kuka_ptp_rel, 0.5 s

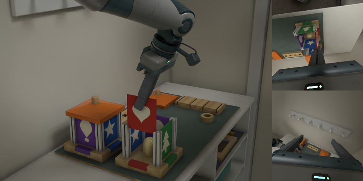R joints 68 25 -33 140 -122 100 43, 550 -36 623, 65 57 -50, 66 -75 0, 128. L joints 82 62 -122 142 33 -79 116, 427 338 207, 35 15 -92, -40 92 0, 2. Torso joints 874. Camera -307 895 577, 76 -56 -34, -60 -80 -1

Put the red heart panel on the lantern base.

R: PTP_REL {A1 -0.16, A2 0.05, A3 -0.04, A4 0.09, A5 -0.11, A6 -0.07, A7 -0.03}
L: PTP_REL {A1 -6.25, A2 -2.45, A3 -1.03, A4 -5.43, A5 -6.15, A6 3.15, A7 2.13}
L: GRIP(0.0)
SET_torso({t1 1.1})
